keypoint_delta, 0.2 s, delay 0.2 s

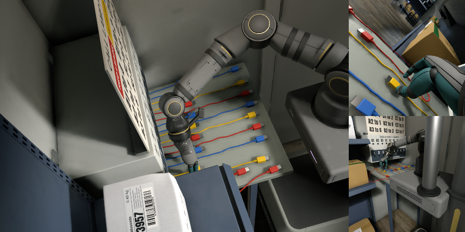R -110 1001 446, 0 100 0, 21 0 -98, 14, tips 13 21 105, 13 58 106, 6 36 62. Base. Camera 1883, -14 84 53, 99 17 0

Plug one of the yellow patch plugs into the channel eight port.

R499529498502500490497500511t500506500i500491500m500500500 B500500500
